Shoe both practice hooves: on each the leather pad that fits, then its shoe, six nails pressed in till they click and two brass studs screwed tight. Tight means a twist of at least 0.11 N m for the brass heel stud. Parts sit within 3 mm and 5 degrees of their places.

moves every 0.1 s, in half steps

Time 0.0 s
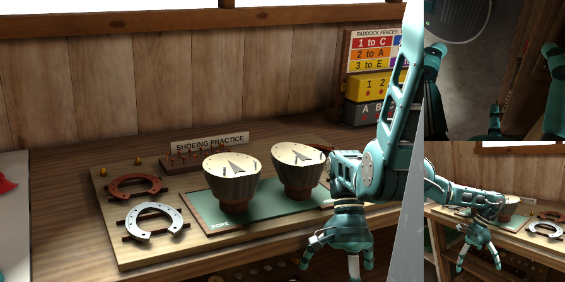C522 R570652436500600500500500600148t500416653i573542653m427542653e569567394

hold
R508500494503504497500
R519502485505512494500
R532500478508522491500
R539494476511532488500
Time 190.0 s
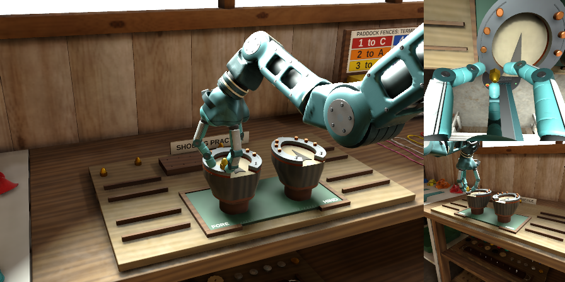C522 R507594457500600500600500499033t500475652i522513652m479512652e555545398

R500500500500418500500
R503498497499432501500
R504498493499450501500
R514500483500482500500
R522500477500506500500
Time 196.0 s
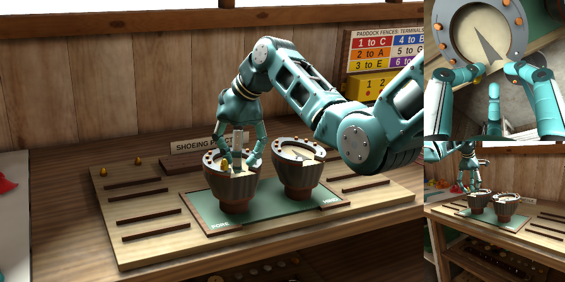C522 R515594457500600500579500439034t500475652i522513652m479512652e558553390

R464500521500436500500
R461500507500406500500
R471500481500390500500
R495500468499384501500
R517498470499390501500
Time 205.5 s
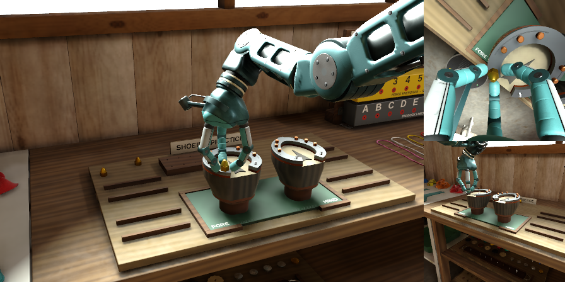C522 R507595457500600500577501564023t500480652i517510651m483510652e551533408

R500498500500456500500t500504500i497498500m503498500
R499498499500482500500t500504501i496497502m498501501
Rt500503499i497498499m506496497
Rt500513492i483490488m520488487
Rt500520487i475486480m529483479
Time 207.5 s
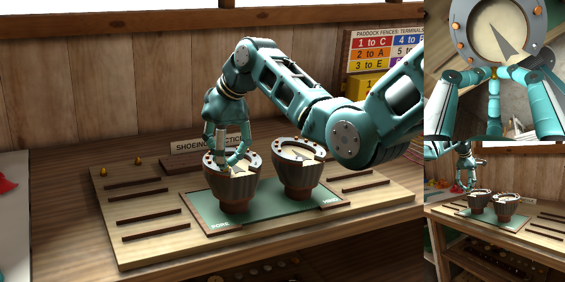C522 R507593457499600500572501430010t500486650i512507650m489506650e554551390

Rt500498500i502501500m498501500
Rt500497500i502501500m497502500
Rt500497500i503501500
Rm497502501
hold
Rm498501501
hold
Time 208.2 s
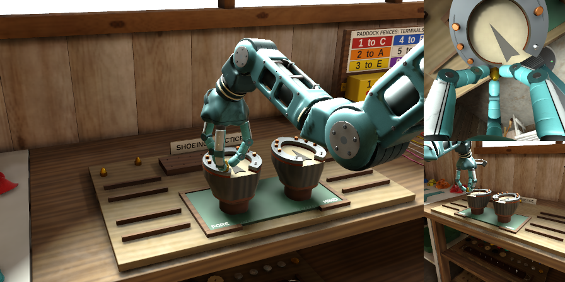C522 R507594457499600500572501430019t500483650i515509650m485509651e554552390

Rt500499500i501501500m499501500
Rt500497501i503502501m497501501
Rt500496502m497502501
R500500500500494500500t500496502i503502502
R500500500500460500500m498501501
R501500501499424499500
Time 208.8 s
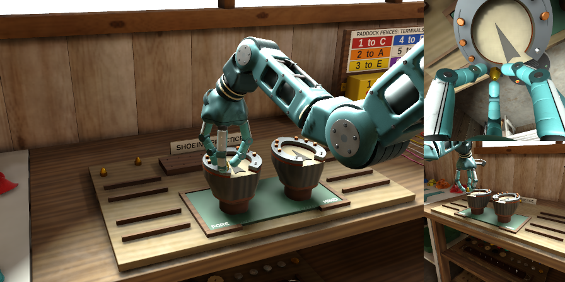C522 R507594457500600500583500444027t500478652i519511652m481511652e554551391

R501500501500404500500
R500500503500398500500
R500500503500398500500
R499498501499398501500
R500502500499398501500
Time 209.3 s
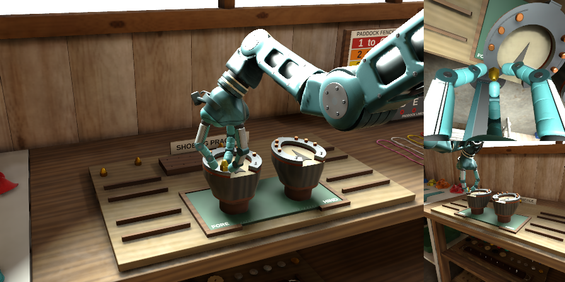C522 R507594457500600500596500529028t500478652i519511653m481511652e554542402

R500502500499404501500t500502500i497498500m502499500
R499502501500438500500t500508500i493496500m507496500
R499500501500476500500t500505500i497498500m503498500
R501500499500496500500t500508497i490494495m510494495
Rt500516492i479488487m521488487
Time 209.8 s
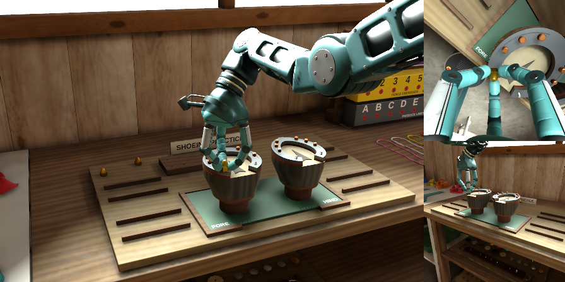C522 R507594457500600499579500562016t500484652i513508652m486508652e550531409

R500500500t500517491i479488486m522488486
R500500500500504500500t500516491
R500502500500520500500t500517490i480488486m521488486
R500502500500542500500
R500502500500570500500t500517490i479488485m522487485
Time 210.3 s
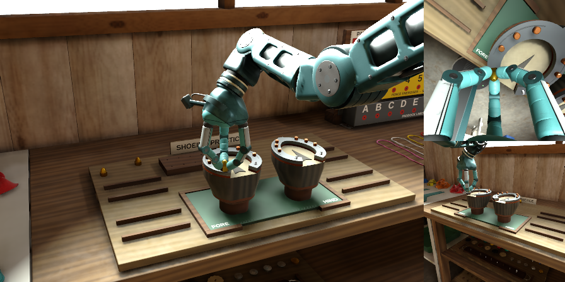C522 R507594457500600499586500550010t500487651i510506650m488507651e552535407

R500502500500590500500t500514492i483490488m519489488
R500502500501602499500t500510495i488492492m514492492
R500502500501604499500t500506498i493495496m508495496
R500502500501598501500t500501500i498498499m503498499
R497506500501584501500i500499500m502498499
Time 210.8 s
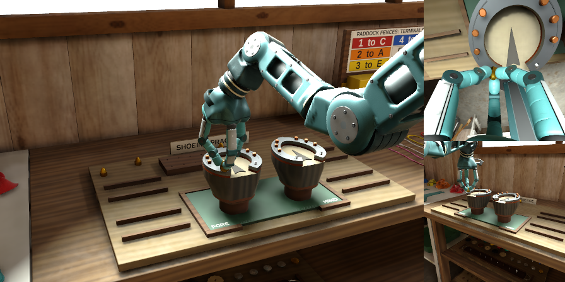C522 R508593457499600500593501463009t500486651i510506650m489507650e555548395

R497506500500554500500t500501499m500499500
R496504502t500501499i501500500m499500500
Rt500500499m499501500
Rt500499500i501501500m498501501
Rt500497500i502501500m498501500
Rt500496500i504502500m497502500
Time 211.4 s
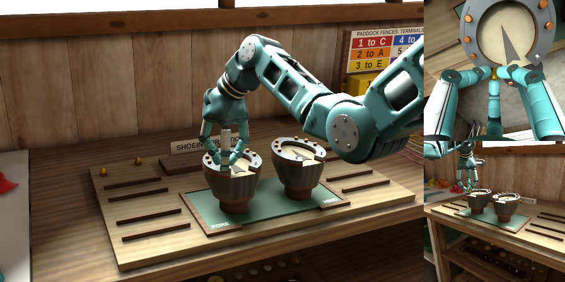C522 R507593457499600500586500449014t500485651i512507650m486508651e555550392

Rm497502500
Ri503502500
Rt500497501i504502501m498501501
Rt500497501i504502502m498501501
Rt500497501m498501501
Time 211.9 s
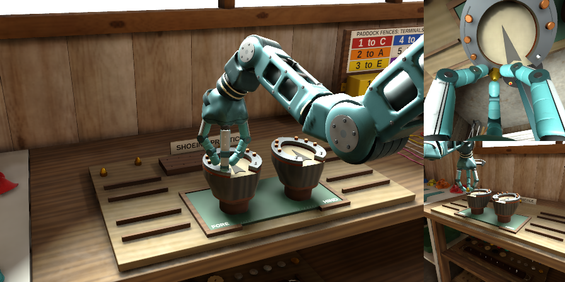C522 R507594457500600500586500449024t500480651i517510651m482510652e555550392

Rt500498501i502501501m498501501
hold
hold
R491478497t500498500i502501500m499501500
R479460496500502500500
R449462493500504500500
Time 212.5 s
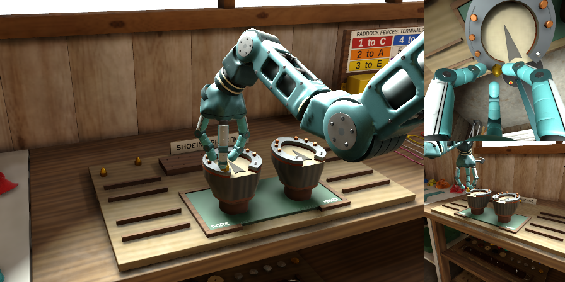C522 R506591457500600500586500449029t500477652i520511652m480511652e553549393

R423486489500506500500
R408514488500506500500
R412536489500506500500
R433538490
R454528493501502501500
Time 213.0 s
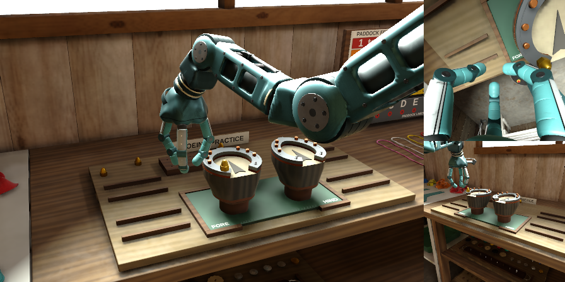C522 R486593454500600499583499445031t500476652i521512652m480512652e542542394

R479514496501502501500
hold
R500500500
hold
hold
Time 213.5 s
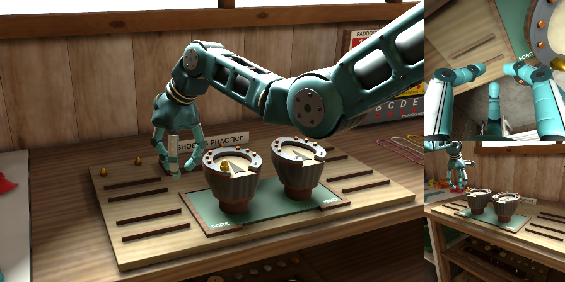C522 R483595453500600500583500444031t500476652i521512652m480512652e540541394

hold
hold
B503500500
B511500502
B522500504
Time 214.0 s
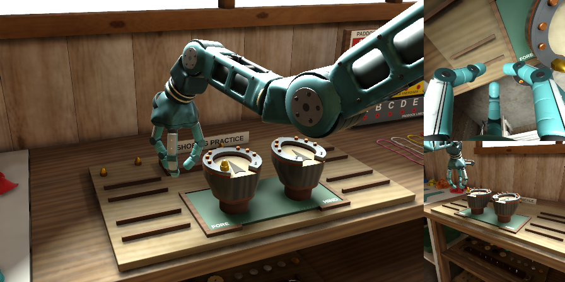C522 R482594455499600500583501444031t500476652i521512652m480512652e540541395

B534500506
B545500508
B554500510
B562501511
B567501512
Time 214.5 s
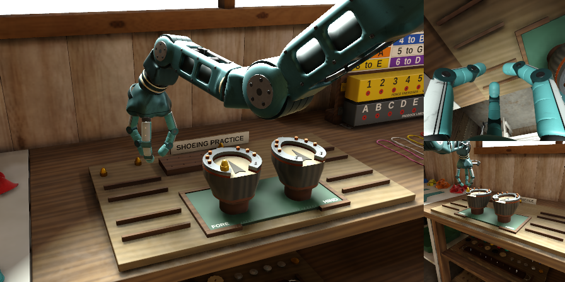C522 R464595474500600500585500447031t500476652i521512652m480512652e526541414

B569501512
B569501511
B568501511
B565501510
B559500509
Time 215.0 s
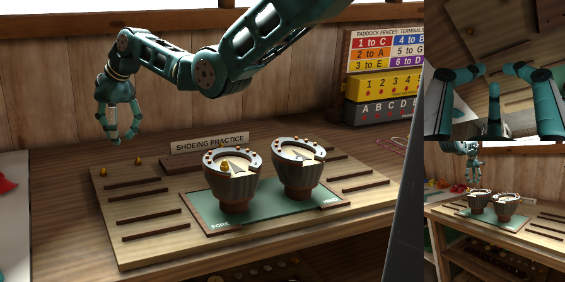C522 R441595499500600500587500450031t500476652i521512652m480512652e505541441

B551500508
B541500508
B530500507
B518500504
hold
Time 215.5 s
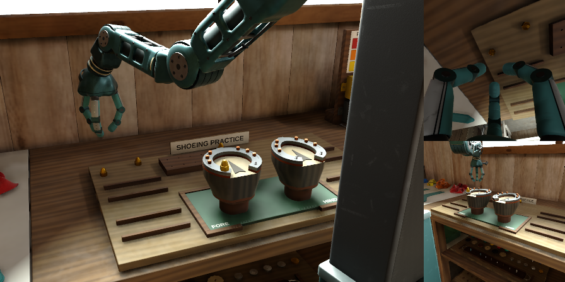C522 R429596511500600500588500452031t500476652i521512652m480512652e493541456

hold
hold
hold
hold
hold
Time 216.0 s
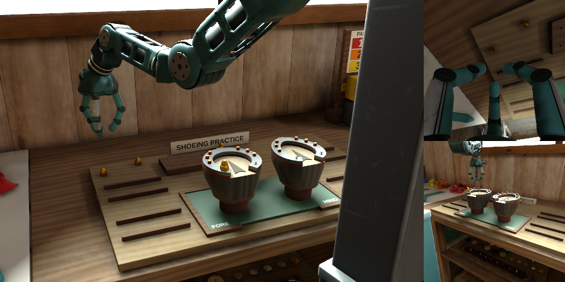C522 R430595510500600500588500452031t500476652i521512652m480512652e493541456

R499504501
R500512500e500512500
R501526499e500528500
R501542499e500542500
R500554500e500546500
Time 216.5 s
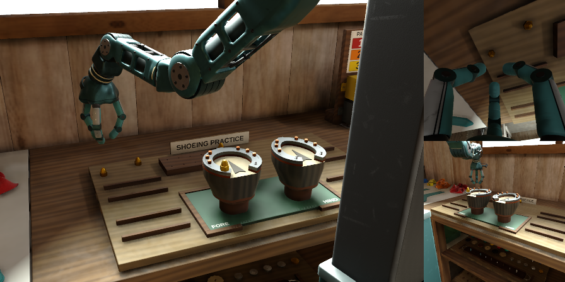C522 R430602510500600500588500452031t500476652i521512652m480512652e493546456

R499556501e500546500
R499548501e500546500
R500544500e500546500
R501542499e500546500
R501534499e500544500
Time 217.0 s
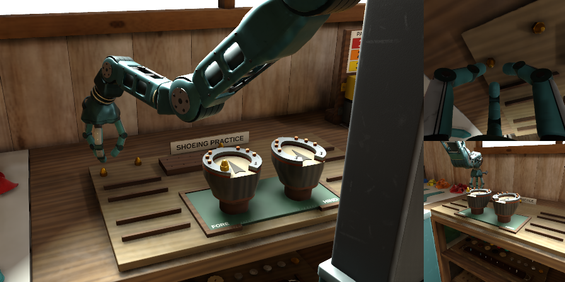C522 R430614510500600500588500452031t500476652i521512652m480512652e493558456

R500518500e500532500
hold
hold
hold
hold
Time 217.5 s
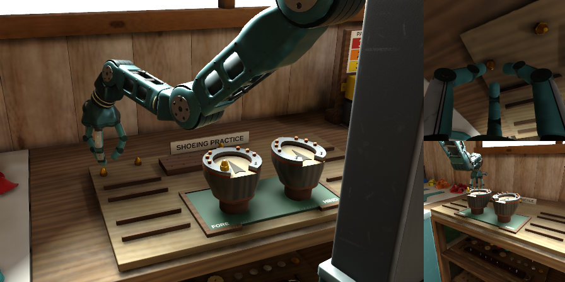C522 R430615510500600500588500452031t500476652i521512652m480512652e493562456

R496508499500494500500
R491518497500488500500
R491530497500484500500
R491538497500486500500t500502500i498499500m502499500
R496540499t500508500i494496500m507496500
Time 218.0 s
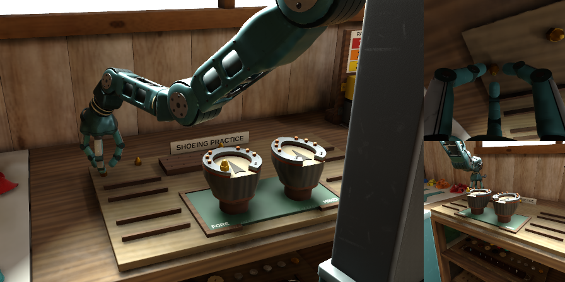C522 R428622510500600500592500461029t500477652i520511652m481511652e492560457

R499534499t500511500i490494500m510494500
R500520500t500504500i497498500m502499499
R500508500t500506497i492495496m509495495
Rt500512494i485491491m516491490
Rt500515492i481489488m520489488
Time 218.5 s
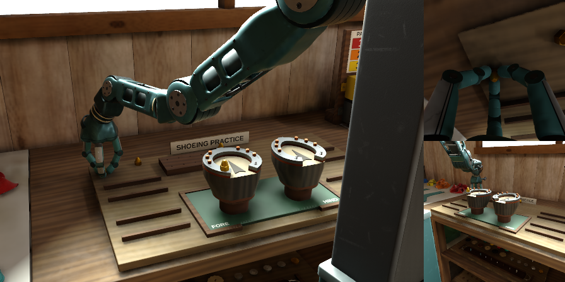C522 R428626510500600500592500461012t500486651i512507651m488507651e492559458

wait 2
Rt500515492i481489488
Rm519489488
R500500497i480489487m520488488
Rt500516492
Rt500516491i480488486m521488487
Ri479488486m521487486
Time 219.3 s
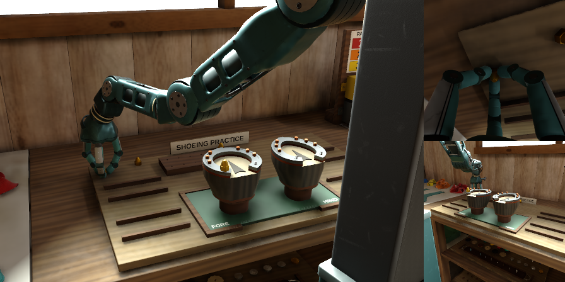C522 R428626509500600500592500461011t500486651i512507651m488507651e492560457

Rt500517490m522487485
R500496500500498500500i478487485
R503476503500496500500t500518490i477487484m523486484
R509456505500492500500
R525448515500480500500t500519489i477486483m524486483
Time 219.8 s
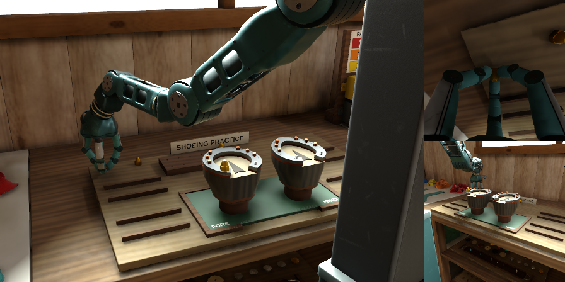C522 R429621510500600500593500464011t500486651i512507651m488507651e493560457

R539452523500468500500i476486483
R546454530500462500500
R546456532499460499500
R545456531499460499500
R546456530499460499500
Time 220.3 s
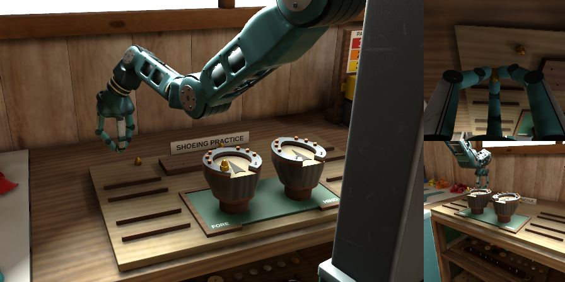C522 R439609517500600500600500495011t500486651i512507651m488507651e498558464

R548456528500460500500
R546454530500460500500
R546456530500460500500
R546456530499460499500
R546456530499460499500
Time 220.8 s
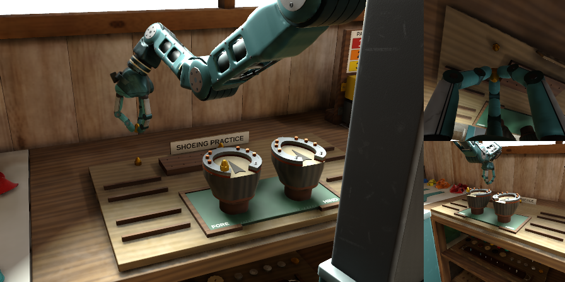C522 R451598524500600500595500530011t500486651i512507651m488507651e502551474

R546456530499460499500
R545456528500462500500
R543460527500466500500
R533468520499472499500
R523478513499480499500
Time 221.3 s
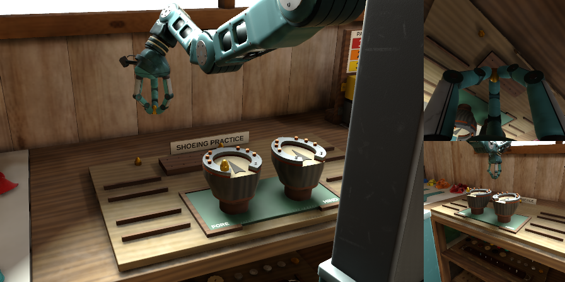C522 R462588531500600500581500559011t500486651i512507651m488507651e505539483

R510488507500490500500
R504496501500496500500
hold
hold
B499500500
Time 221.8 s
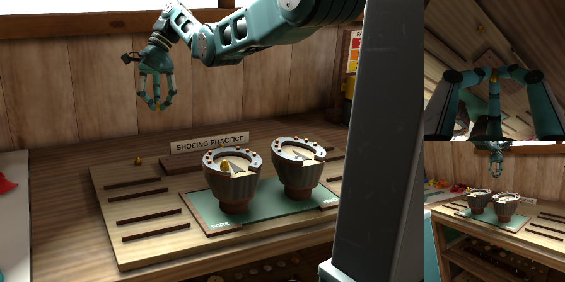C522 R464586532500600500578500563011t500486651i512507651m488507651e505537484

B494500499
B485500498
B474500496
B463500493
B453500491
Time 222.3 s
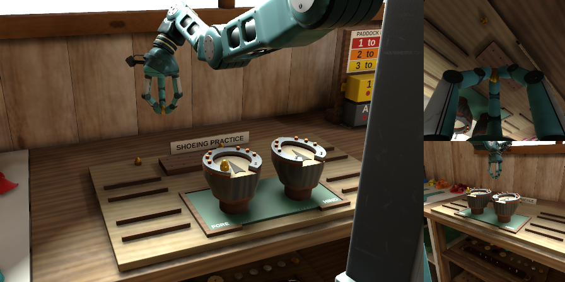C522 R469587526500600500578500562011t500486651i512507651m488507651e511537476

B444501490
B438501489
Ri477485483m524485483 B433501489
Ri477485483m524485483 B430501490
Ri477485483m524485483 B428501489
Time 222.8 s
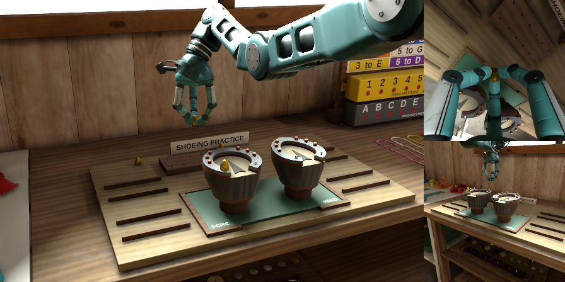C522 R492586501500600500581500559011t500486651i512507651m488507651e532537451

Ri477485483m523485483 B429501490
Ri477485483m523485483 B431501490
Ri477485483m523485483 B436501491
Ri477485483m523485483 B442500491
Ri477485483m523485483 B449500493
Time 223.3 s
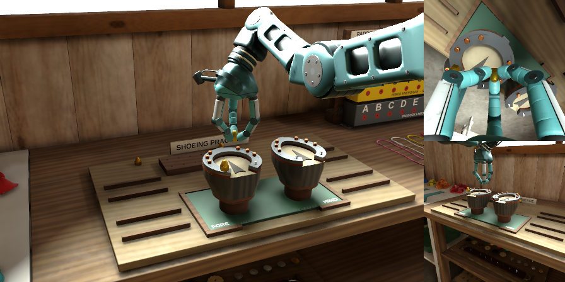C522 R515586474500600500583500556011t500486651i512507651m488507651e552537423

Ri477485483m523485483 B458500493
Ri477485483m523485483 B468500494
Ri477485483m523485483 B480500497
Ri477485483m523485483 B491500498
Ri477485483m523485483
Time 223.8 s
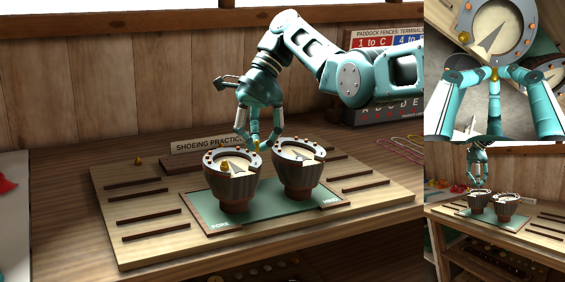C522 R525586462500600500584500555011t500486651i512507651m488507651e561537411

Ri477485484m523485483
Ri477485483m523485483
Ri477485483m523485483
Ri477485483m523485483
Ri477485483m523485483
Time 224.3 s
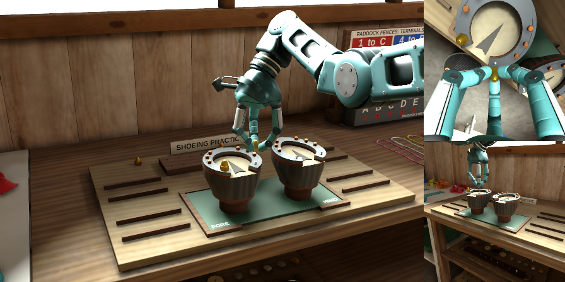C522 R524586463500600500584500555011t500486651i512507651m488507651e561537411

Ri477485483m523485483
Ri477485483m523485483
Ri477485483m523484483
Ri477485483m523484483
R501504499i477485483m523484483
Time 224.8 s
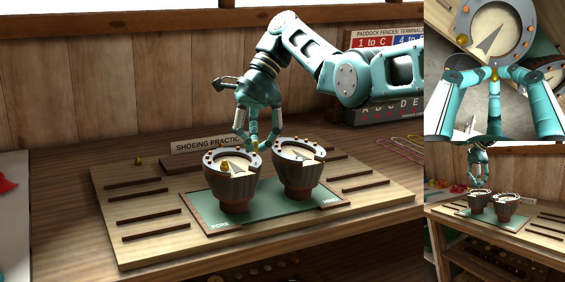C522 R524586463500600500584500555011t500486651i512507651m488507651e561537411

R501518501500498500500i477485483m523484483
R502530504500496500500i477485483m523484483
R500532503i477485483m523484483
R500524503i477485483m523484483
R500512500i477485483m523484483
